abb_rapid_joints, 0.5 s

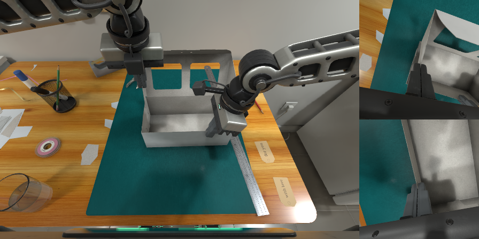R joints 101 41 -117 123 -88 54 -13, 337 -88 838, -4 26 -96, 100 2 -3, 0. L joints 94 31 -85 112 -95 98 87, 417 96 952, 18 7 -98, 13 -99 -5, 0. Torso joints 352. Base. Head 0 54. Camera 112 0 1215, 58 0 -81, 0 -100 0
T_ROB_R: MoveAbsJ [101.4,41.0,-117.1,123.5,-88.1,54.5,-12.7], vmax, fine, tool0;
T_ROB_R: g_MoveTo 0.0;
T_ROB_L: MoveAbsJ [94.3,31.5,-84.8,111.6,-94.9,97.6,86.6], vmax, fine, tool0;
T_ROB_L: g_MoveTo 0.0;
Set_torso [351.8];
Set_base [0.0,0.0,0.0];
Set_head [-0.1,54.5];

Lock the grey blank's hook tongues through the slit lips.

T_ROB_R: MoveAbsJ [101.3,40.8,-117.1,123.2,-88.0,54.5,-12.3], vmax, fine, tool0;
T_ROB_L: MoveAbsJ [94.1,31.6,-84.7,111.4,-94.5,97.4,86.2], vmax, fine, tool0;
Set_base [0.1,-0.1,0.0];
